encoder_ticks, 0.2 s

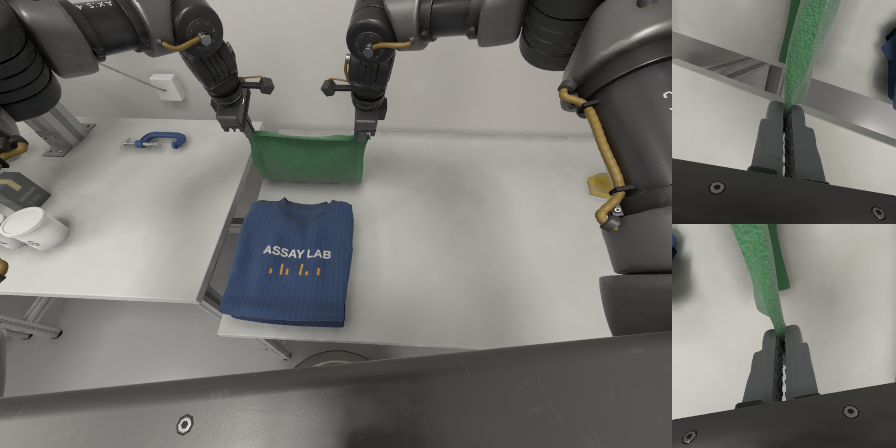R joints 112 8 -118 77 -66 8 -102, 668 -121 981, 33 -5 -94, 93 -13 34, 5. L joints 107 15 -111 68 -67 7 47, 708 171 982, 34 -4 -94, -93 12 -34, 4. Torso joints 686. Base. Head -5 55. Camera 122 -6 1371, 57 -5 -82, -9 -100 0
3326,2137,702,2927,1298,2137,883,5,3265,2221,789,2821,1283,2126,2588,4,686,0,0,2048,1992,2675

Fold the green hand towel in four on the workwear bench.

3327,2138,704,2931,1299,2135,885,4,3265,2223,790,2828,1284,2122,2591,0,686,0,0,2048,1994,2674
